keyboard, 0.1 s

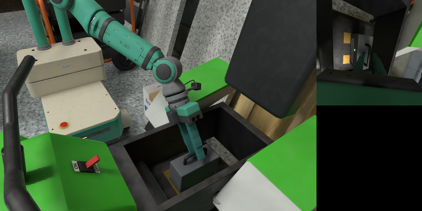R 119 547 441, 34 82 -46, 41 -56 -72, 30. Camera 970, 0 63 78, 100 0 0

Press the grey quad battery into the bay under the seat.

> a3 r13 w4 z40
